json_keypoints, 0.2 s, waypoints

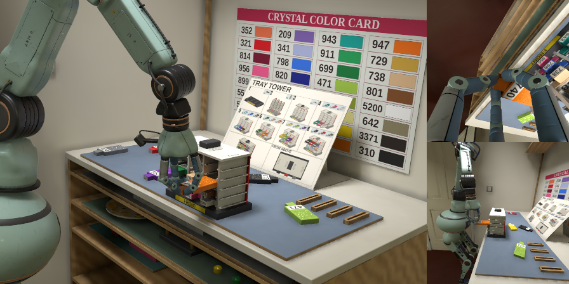R 239 -323 98, 12 1 -99, 99 9 12, 14, tips 0 -9 141, 16 6 145, -17 6 145. Base. Camera -471 -1240 527, 64 73 -26, 76 -65 5
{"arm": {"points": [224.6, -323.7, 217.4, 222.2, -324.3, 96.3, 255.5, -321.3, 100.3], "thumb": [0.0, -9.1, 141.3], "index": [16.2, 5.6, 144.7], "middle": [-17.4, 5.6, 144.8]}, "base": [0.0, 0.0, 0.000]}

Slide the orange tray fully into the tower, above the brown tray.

{"arm": {"points": [230.4, -320.0, 217.4, 234.7, -320.1, 97.1, 254.5, -318.8, 99.5], "thumb": [0.0, -3.0, 138.2], "index": [-10.9, -1.4, 128.7], "middle": [10.4, -1.9, 128.8]}}
